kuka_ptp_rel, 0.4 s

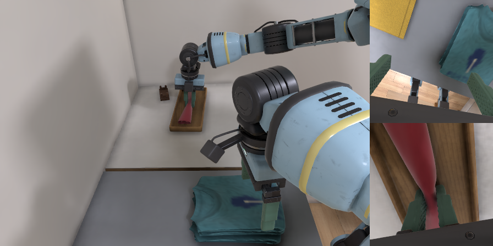R joints 74 52 -53 43 -110 77 -91, 533 -604 28, 7 -1 -100, -97 23 -7, 16. L joints 108 26 -84 96 -90 95 -109, 484 92 229, 0 0 -100, 0 -100 0, 110. Torso joints 468. Base. Camera 621 465 656, -5 -83 -56, -99 11 -8

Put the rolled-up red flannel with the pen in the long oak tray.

R: PTP_REL {A1 2.39, A2 -3.47, A3 -0.42, A4 -7.35, A5 -0.64, A6 -1.00, A7 -3.59}
R: GRIP(35.2)
L: PTP_REL {A1 0.01, A2 -0.01, A3 0.00, A4 0.04, A5 0.00, A6 0.01, A7 0.05}
